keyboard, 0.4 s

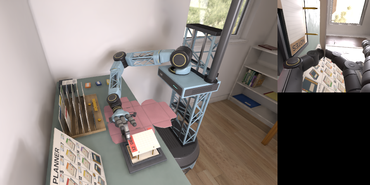R -36 619 522, 37 11 -92, 3 -99 -11, 0, tips 0 -11 175, 30 99 175, 0 8 178, -30 99 175. Base. Camera 717, 2 55 84, 100 -3 0

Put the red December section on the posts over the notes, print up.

> f4 w1 k1 e1
